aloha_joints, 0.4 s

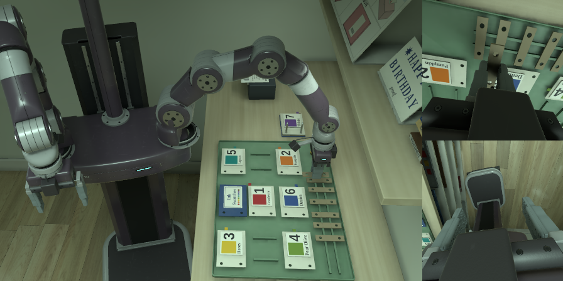R joints -14 -2 4 123 0 55 13, 327 -123 308, 0 0 -100, 0 -100 0, 94. L joints 75 39 21 85 1 35 1, 176 611 88, 1 0 -100, 97 -23 1, 19. Torso joints 718. Base. Camera 1040 133 1122, -72 12 -69, 18 98 -3
[1.307, 0.675, 0.371, 1.491, 0.011, 0.605, 0.020, 0.20, -0.236, -0.038, 0.063, 2.155, 0.001, 0.964, 0.235, 1.00, 0.718, 0.000, 0.000, 0.000]

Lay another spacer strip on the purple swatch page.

[1.592, 0.681, 0.372, 1.477, -0.006, 0.613, -0.250, 0.17, -0.236, -0.039, 0.062, 2.155, 0.001, 0.963, 0.236, 1.00, 0.718, 0.000, 0.000, 0.000]
